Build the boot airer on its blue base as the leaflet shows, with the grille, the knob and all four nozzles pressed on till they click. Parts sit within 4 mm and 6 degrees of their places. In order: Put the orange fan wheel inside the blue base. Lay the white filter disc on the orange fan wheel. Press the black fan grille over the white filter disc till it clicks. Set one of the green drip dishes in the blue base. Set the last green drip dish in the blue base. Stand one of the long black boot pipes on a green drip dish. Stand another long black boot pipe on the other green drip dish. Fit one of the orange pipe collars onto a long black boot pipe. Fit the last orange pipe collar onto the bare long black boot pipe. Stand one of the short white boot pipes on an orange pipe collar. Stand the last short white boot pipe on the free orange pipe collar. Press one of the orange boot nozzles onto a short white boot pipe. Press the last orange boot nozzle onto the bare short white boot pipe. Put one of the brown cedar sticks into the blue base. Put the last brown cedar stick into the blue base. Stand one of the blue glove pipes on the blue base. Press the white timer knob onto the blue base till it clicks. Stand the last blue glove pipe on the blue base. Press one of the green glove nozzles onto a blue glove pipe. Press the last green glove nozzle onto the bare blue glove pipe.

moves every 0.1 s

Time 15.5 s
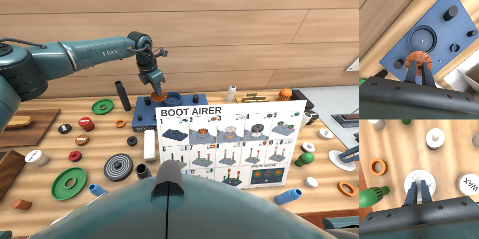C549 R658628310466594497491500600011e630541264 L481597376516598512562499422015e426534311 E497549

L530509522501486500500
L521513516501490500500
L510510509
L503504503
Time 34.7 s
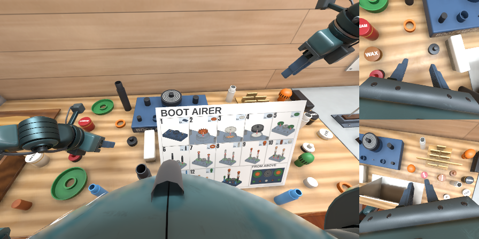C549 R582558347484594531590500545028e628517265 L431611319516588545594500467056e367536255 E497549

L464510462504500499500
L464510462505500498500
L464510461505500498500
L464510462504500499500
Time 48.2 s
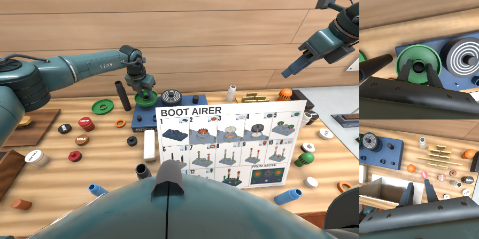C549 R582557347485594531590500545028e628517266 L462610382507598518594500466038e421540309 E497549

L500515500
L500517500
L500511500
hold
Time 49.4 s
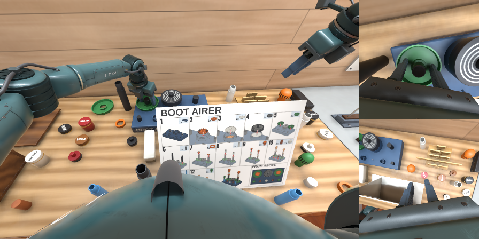C549 R582557347485594531590500545028e628517266 L462617382507598518594500466056e422544309 E497549

L500492500
L500478500
L499463499
L496452496501499500500
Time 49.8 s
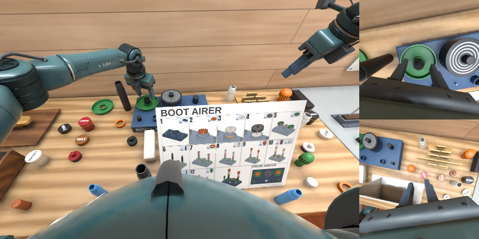C549 R582557347484594531590500545028e628517266 L462605382507598518594500466056e420539309 E497549

L491450492502499500500
L480455487504498499500
L469465482505497498500
L459481482507496497500
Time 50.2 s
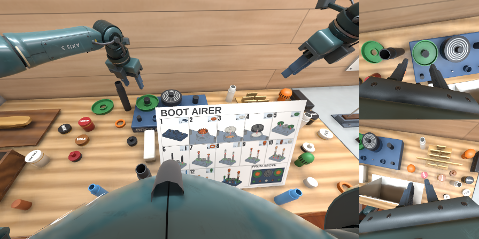C549 R582557347484594531590500545028e628517266 L452587376508596525595500470056e406529303 E497549

L453496485509495497500e451495466
L450510491510495497500
L450518498510496497500
L452524504509496498500
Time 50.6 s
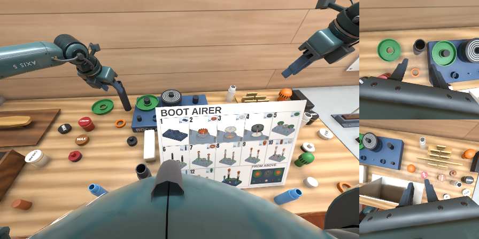C549 R582557347484594531590500545028e628517266 L430592373510591540597500477056e387530289 E497549

L454527509508496498500
L456530514508496498500
L459531518508496499500
L462533521507496499500
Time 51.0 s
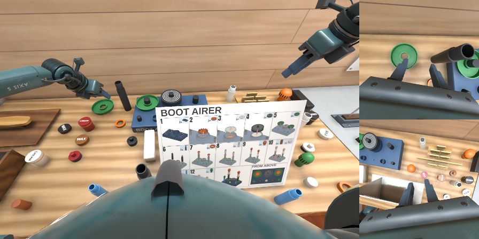C549 R582557347484594531590500545028e628517266 L411605380509585551599500483056e381538283 E497549

L466533522507497499500
L475532519505498500500
L484528514503499500500
L493516508502499500500
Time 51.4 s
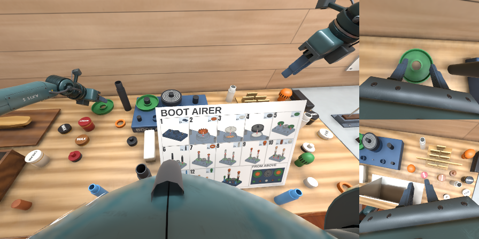C549 R582557347485594531590500545028e628517265 L401618387508582557599500486056e385547286 E497549

L498505503
hold
hold
L500509502
L500519504
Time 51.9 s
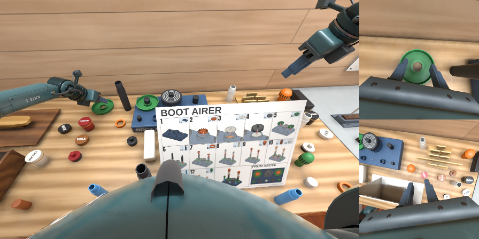C549 R582557347485594531590500545028e628517266 L401620388508581558599500486056e386548287 E497549

L500522503
L500518501500500500480
L500511499
L500504500
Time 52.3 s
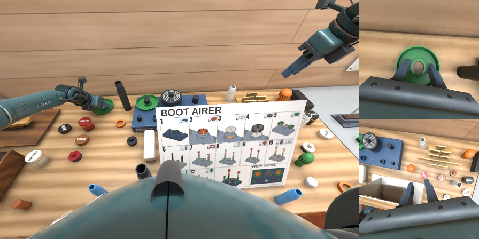C549 R582557347485594531590500545028e628517266 L401628388508582557599500486045e389553288 E497549

hold
hold
hold
hold
L500482500500500500495e495487499
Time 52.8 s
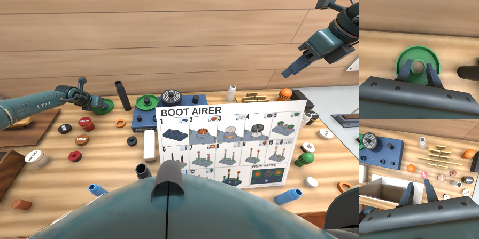C549 R582557347485594531590500545028e628517266 L401627388508582557599500486038e389553288 E497549

L501462500
L503449500
L507448499500501500500
L511447500500502500500
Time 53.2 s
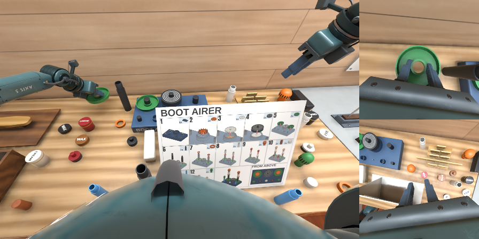C549 R582558347485594531590500545028e628517266 L403606388508581558599500485038e384542286 E497549

L516448500500503499500
L523450500500503500500
L530454500500504500500
L537460500500505500500e506481506
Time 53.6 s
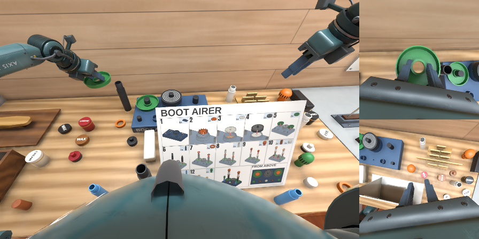C549 R582558347485594531590500545028e628517266 L414584388512581557598500480038e383534285 E497549

L543466499500506500500e509483509
L548474499500507500500e512485511
L552481499500508500500
L555488499500508500500
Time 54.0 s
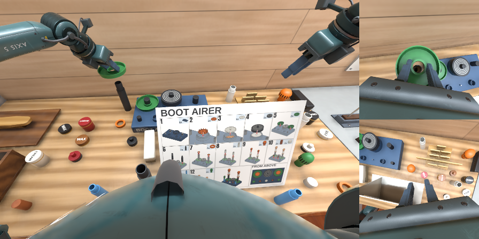C549 R582558347485594531590500545028e628517266 L436574387518581556595500469038e388527290 E497549

L556494499500508499500
L556500499500508499500
L555505499500508500500
L555508498500508500500
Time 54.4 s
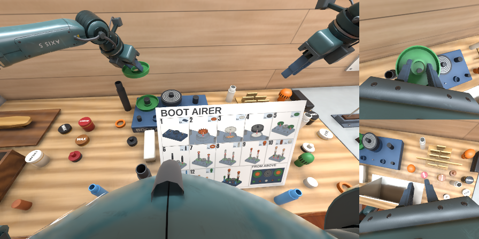C549 R582558347485594531590500545028e628517266 L460574387524581553591500458038e398527298 E497549

L555511498500508500500e529500518
L554514499500508500500
L553516499500508500500
L552519498500508500500
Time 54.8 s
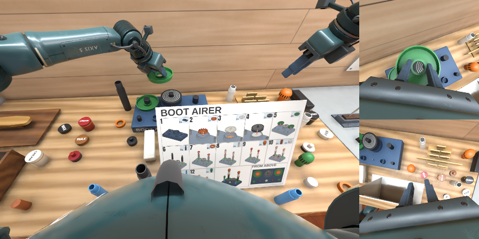C549 R582557347485594531590500545028e628517266 L484581386530582549585500447038e412528306 E497549

L551521498501507499500
L551523498501507499500
L550525499500507500500
L548527499500507500500
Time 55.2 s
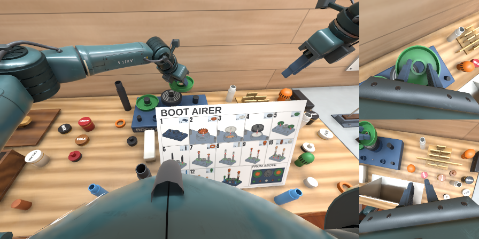C549 R582557347485594531590500545028e628517266 L507591385536582545579500438038e428535311 E497549

L544529498500507500500
L535527498501505500500
L524523499501503500500
L512515500500502500500
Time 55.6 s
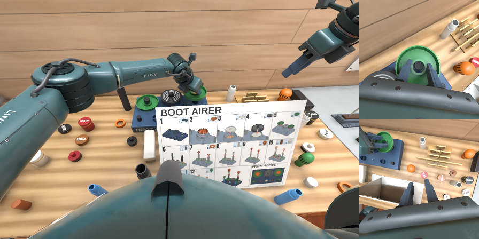C549 R582557347485594531590500545028e628517266 L520602384539581543574500433038e442543312 E497549

L504506500
L500501500
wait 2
L500500500
L500501500500500500508
L502505501
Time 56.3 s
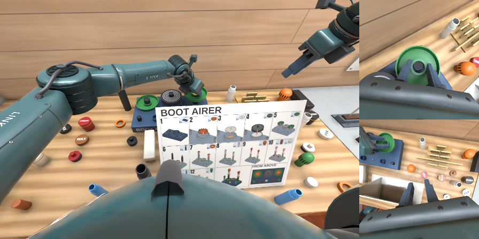C549 R582557347485594531590500545028e628517266 L521603384539581543574500433038e444544312 E497549

L504510503
L504511502
L502510500
L500510500
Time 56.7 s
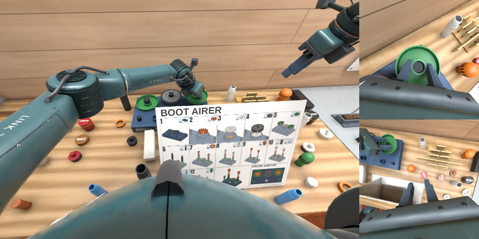C549 R582557347485594531590500545028e628517266 L522608385539581543574500433038e446547311 E497549

L500513499
L500516500
L500517500
L500510500
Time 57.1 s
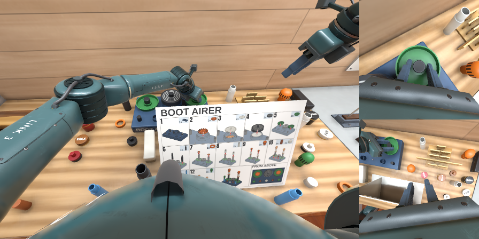C549 R582557347485594531590500545028e628517266 L522614385539581543574500433038e448551311 E497549

hold
L500500500
hold
R498499499500500500524
R488492493499498499500 L500503500
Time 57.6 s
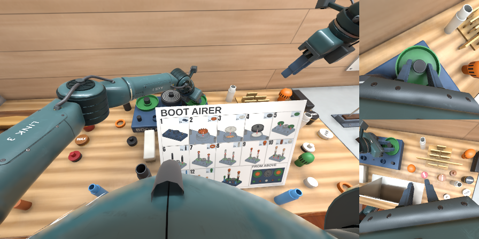C549 R581557347485594530589500545034e628517266 L522615385539581543574500433038e448551310 E497549

R476485486498495499500 L500505500
R464486480497492498500e493484507
R457491476496490498500e490480509 L500503499500500500518
R453496473496490498500
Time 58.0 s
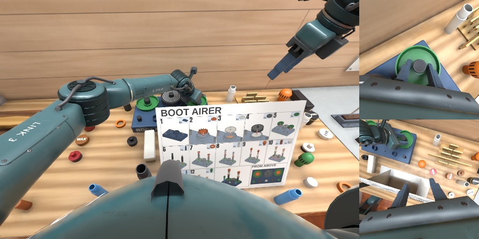C549 R565552338484596524583500556052e625511269 L522616385539581544574500433044e449552310 E497549

R453498473496490497500 L500501500
R453500473496490497500 L502499499
R452502473496490498500e479478518 L502495499499500500496
R452503473496490498500e476477519 L499479500
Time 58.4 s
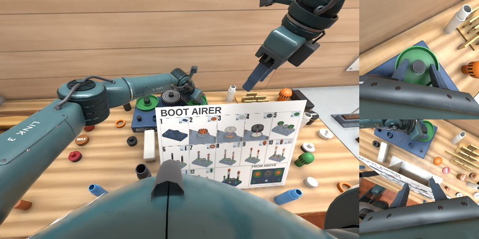C549 R544552326485597516574500568052e617502276 L522614385539582542574500433052e448551310 E497549

R452504473497489497500e472477521 L495464500
R453506474497489497500e468478522 L483459500499498502500
R454507474497490497500e464480522 L470462501497496503500
R454508474497490497500e460482522 L459468501495495503500
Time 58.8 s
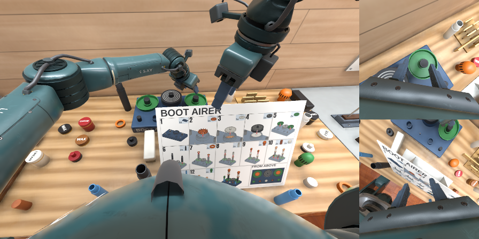C549 R523554314488599510562499579052e603492285 L513597385535584542577500436052e440541312 E497549

R453509474497490497500e456483521 L451475500494494504500
R454511475497490497500 L447482500494493504500
R455513475497490497500 L446485500494493505500
R455515476498491497500 L446488500494493505500
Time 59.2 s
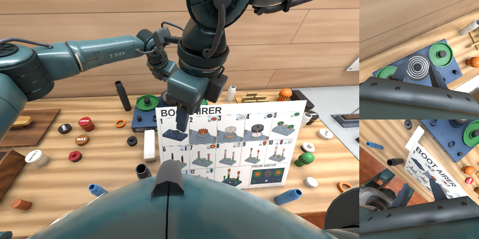C549 R502560303493600504549500587052e582486295 L489589385525589538583500444052e426534310 E497549

R456518476498491497500 L446490500494493504500
R457521476498490497500e444499511 L444492499493493504500e476490492
R459525477499491497500 L444492499493493504500e479491493
R463531480499492497500 L444494500493492504500e481494492
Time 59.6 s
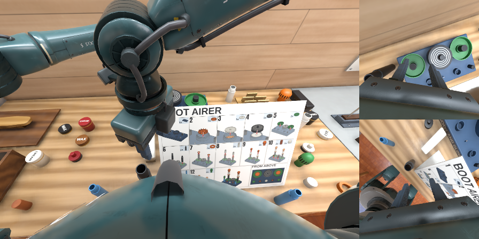C549 R483570293498600501536500593052e557486300 L465586385516594531588500453052e414530307 E497549

R468536483499493498500 L444496500493492503500e483497493
R478536489499495499500 L444497499493493503500e485497494
R489531494 L446498499493493503500
R496518498500499500500 L454500499494494503500
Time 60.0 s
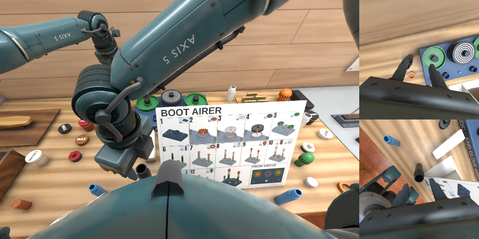C549 R475584288500600500530500595052e540492303 L441584385509597522593500463052e407528304 E497549

R499506500 L464503500495495502500
L480503500
L494501500499499501500
hold
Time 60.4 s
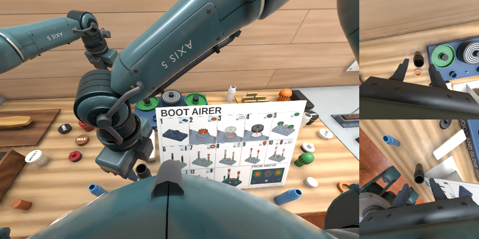C549 R475585288500600500530500595052e539493303 L433585385507598519594500467052e406529303 E497549

hold
hold
R499509500 L501509501
R497519501 L501519502
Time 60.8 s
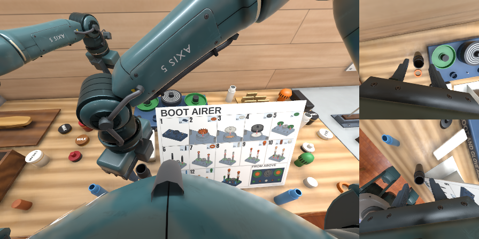C549 R474588288500600500530500595052e538493303 L433588385507598519594500467052e407530304 E497549

R497525501 L500526501
R499527501 L500527500
R500528500 L501528500
R500528500 L500528500
